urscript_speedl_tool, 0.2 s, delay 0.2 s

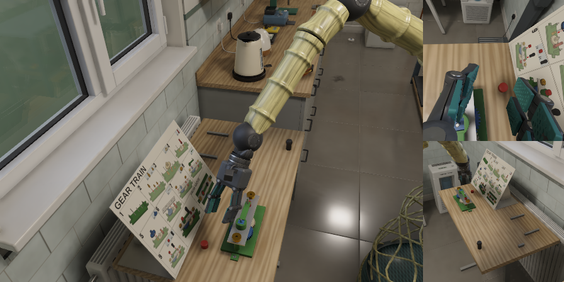R -19 777 695, -37 81 -46, -77 1 64, 52. Camera 924, -4 60 80, 100 6 0

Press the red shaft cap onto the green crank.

speedl(in_tool([-0.036, 0.051, 0.157, 0.00, 0.00, 0.00]), a=5)
rq_move(137)
